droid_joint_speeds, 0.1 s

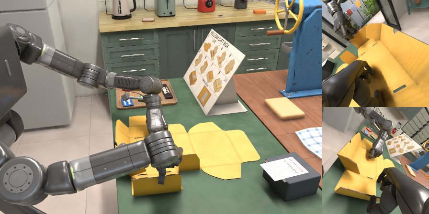R joints 61 23 -48 57 90 -78 -67, 566 -120 74, 1 10 -99, 7 99 10, 24, tips 17 21 105, 16 75 108, 6 44 74, -10 40 66, -22 39 60. L joints 45 28 -44 76 75 -71 -52, 511 128 -1, 1 -1 -100, -22 98 -1, 28, tips 16 -18 106, 16 -77 107, 6 -44 74, -10 -40 66, -21 -39 59. Torso joints 347. Base. Camera 620 -810 688, -7 87 -49, 100 6 -3

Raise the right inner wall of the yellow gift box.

[-0.01, -0.06, -0.03, 0.02, -0.03, 0.01, -0.02, 0.76, -0.004, -0.023, -0.001, 0.001, -0.013, 0.000, 0.000, 0.000, 0.000, 0.000, 0.000, 0.000, 0.000, 0.000, 0.000, 0.00, 0.01, 0.00, 0.02, 0.00, 0.00, 0.01, 0.67, 0.000, 0.000, 0.000, 0.000, 0.000, 0.000, 0.000, 0.000, 0.000, 0.000, 0.000, 0.000, 0.000, 0.000, 0.000, 0.000, 0.000, 0.000, 0.00]
